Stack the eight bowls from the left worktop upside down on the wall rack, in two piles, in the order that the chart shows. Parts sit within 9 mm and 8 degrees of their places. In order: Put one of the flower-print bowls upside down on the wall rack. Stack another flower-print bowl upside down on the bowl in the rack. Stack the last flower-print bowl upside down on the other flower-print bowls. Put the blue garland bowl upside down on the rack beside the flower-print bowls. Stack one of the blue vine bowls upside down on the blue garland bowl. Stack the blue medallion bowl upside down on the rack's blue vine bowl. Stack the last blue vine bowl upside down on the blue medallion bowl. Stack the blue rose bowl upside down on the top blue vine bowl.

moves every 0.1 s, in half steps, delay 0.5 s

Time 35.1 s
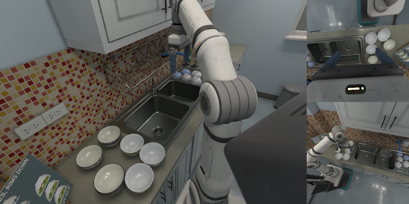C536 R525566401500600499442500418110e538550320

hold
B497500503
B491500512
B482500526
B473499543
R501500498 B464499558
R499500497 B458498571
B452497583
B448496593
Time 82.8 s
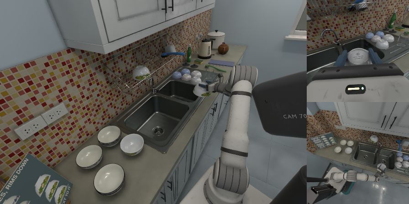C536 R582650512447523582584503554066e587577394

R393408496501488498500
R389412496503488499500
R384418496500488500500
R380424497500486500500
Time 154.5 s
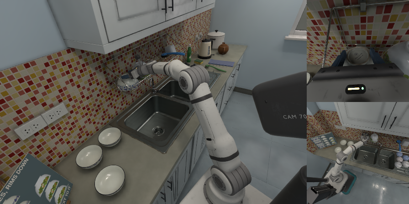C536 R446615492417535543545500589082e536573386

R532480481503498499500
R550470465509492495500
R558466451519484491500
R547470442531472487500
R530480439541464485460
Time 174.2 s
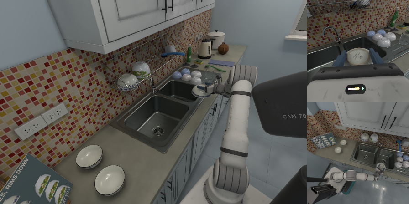C536 R579653508447524581584502554071e587577394

R396416469501488498500
R394418468501488498500
R391422469501488498500
R390426468500486500500
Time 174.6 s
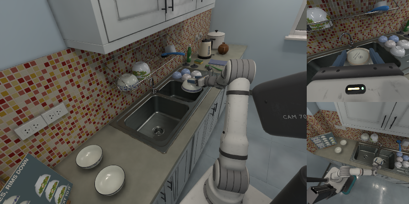C536 R557635503439526575578503563071e577567383

R387432469500486500500
R383438470501486498500
R378444470502484501500
R375450471502482501500
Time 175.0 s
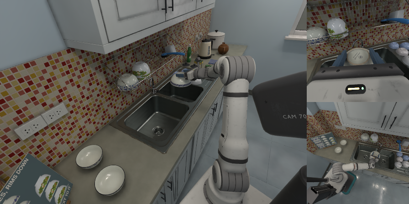C536 R535618496433528569572501569071e568560372

R375458473502482501500
R372462474502482501500
R370468477500482500500
R369474486500482500500
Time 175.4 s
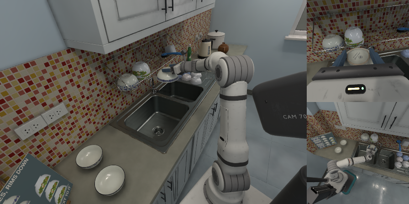C536 R510605490426528562564501576071e561557366

R373482498500484500500
R379488514502488501500
R392498528502494501500
R409512540
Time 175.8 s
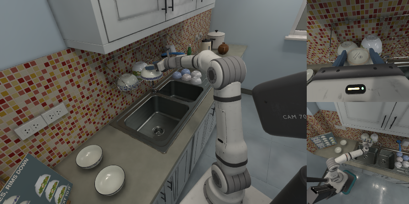C536 R482597484419528552554500584071e554558367

R434532537
R457548530
R480552517
R495552507
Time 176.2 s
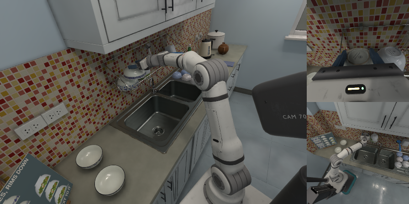C536 R456595486415528545546500589071e544564376

R502544501
R502532501
R500518500500498500500
hold
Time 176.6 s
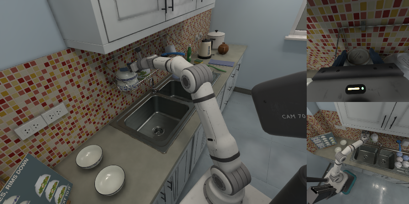C536 R445604493415528545546500589071e537571384

hold
hold
R500500500500500500518
hold
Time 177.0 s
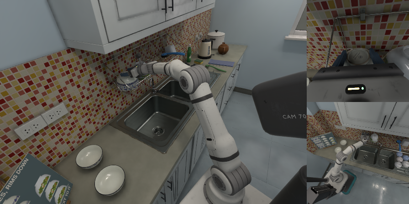C536 R445611493415528544546500589071e536573386

hold
hold
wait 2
R509496495
R523488486
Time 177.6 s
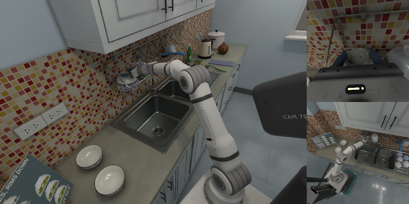C536 R445611493414528544546500589081e536573386

R538476466502496496500
R545468441505488489500
R529470410509478478500
R500480383514464467500
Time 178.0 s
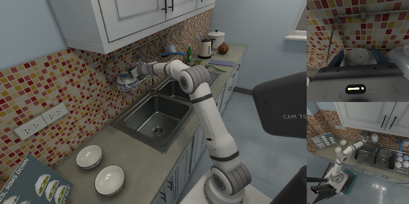C536 R446611492414528544546500589089e537572385

R477498371516456457460
R467516373517454451460
R464530376516454448460
R460540379514456447460
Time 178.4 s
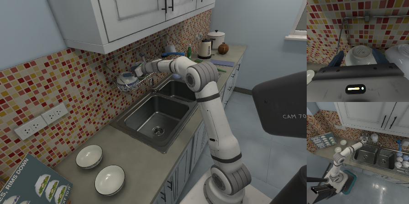C536 R454605481413533538538493592089e543565376

R459548382512458446460
R457554382512460446466
R452558382511460448500
R450560383510462450500
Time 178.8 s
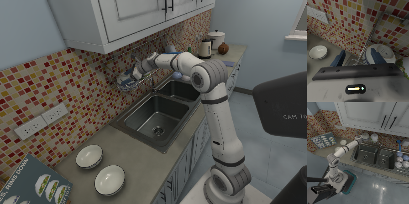C536 R448607454420558516501475597070e543560366

R448562387511466453500
R447562389513466453500
R450562387514466456500
R451562390516468457500
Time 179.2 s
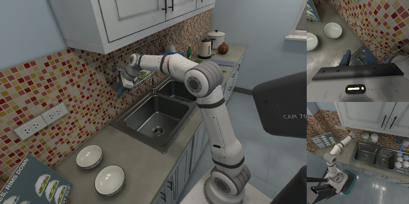C536 R439618429445583502463473589034e535560360

R453560391521468457500
R452560393525466456500
R453560395527464457500
R456560399530464456500
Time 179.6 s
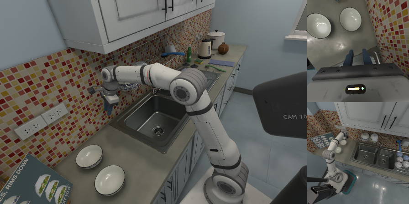C536 R428631405476597501434483573027e521564356

R459560402532464455500
R461562407535464454500
R469564415537468455500
R478568423537472459500
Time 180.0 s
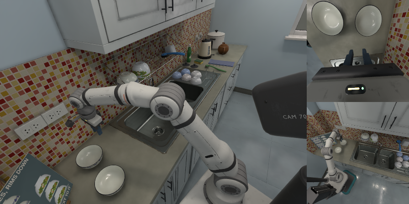C536 R418644382506598516415496552027e503573347

R490572437532476466500
R502572460522484474500
R510562482513490484500
R514548497
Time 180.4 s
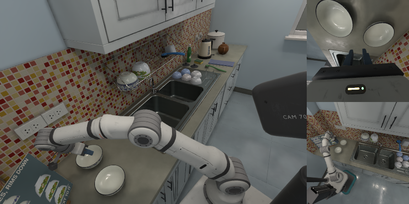C536 R410657363529584545406516531027e484591332

R513530501503498499500
R508514501500500500500
hold
hold
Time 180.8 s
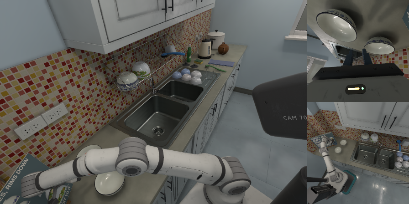C536 R409672353538568563407530522027e476604323

hold
hold
R505516504
R511534509498500499500
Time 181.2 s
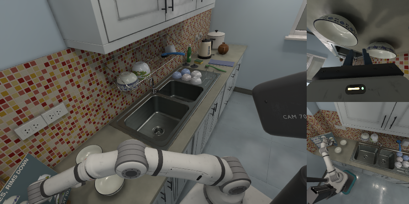C536 R411676353538567564407531522027e476604322

R517546512
R519546510
R516542509
R512532507
R508522506
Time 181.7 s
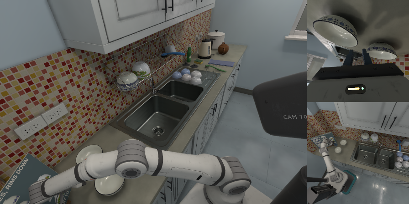C536 R412680354538567564408531522027e476604323

R506512502
R502506501
hold
R500500500500500500472
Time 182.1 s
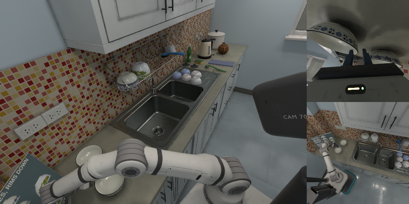C536 R415688356538567563408532522027e476605324

hold
hold
hold
hold
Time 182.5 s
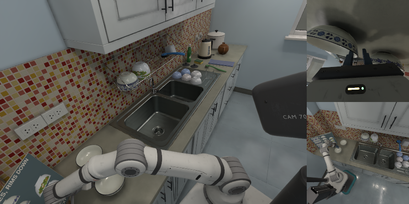C536 R416690357538567563408531522027e475605324

R500500500
R500500500
R500492500
R500482500
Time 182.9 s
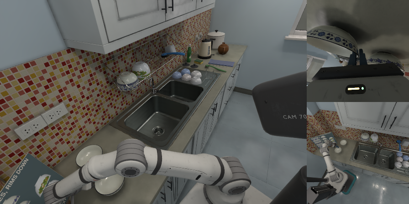C536 R416690357538567563408531522005e475605324

R500466500
R503458499
R501460498
R501468498
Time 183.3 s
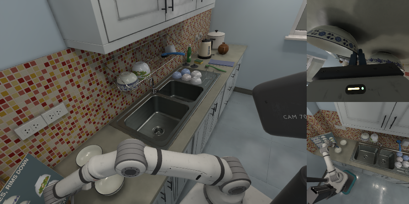C536 R416690357538568563408531522005e476605324

R500480500
hold
hold
hold
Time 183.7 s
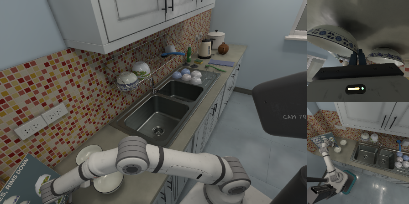C536 R416682357537568563407531522005e478601324

R504484506496502498500
R510468517489502500500
R527460540475504502500
R547460559462508503500
R564464575451510507500
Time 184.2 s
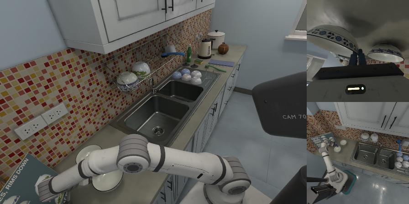C536 R416680357537568563407531522005e478600324

R576468582444512513500
R586470584443514521500
R589472581445518527500
R591474578452520532500
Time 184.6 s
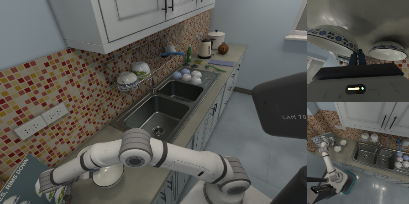C536 R420674362538575554407532520005e485590332

R591476578456522536500
R592478580464524539500
R591480582470524539500
R594486581475526537500
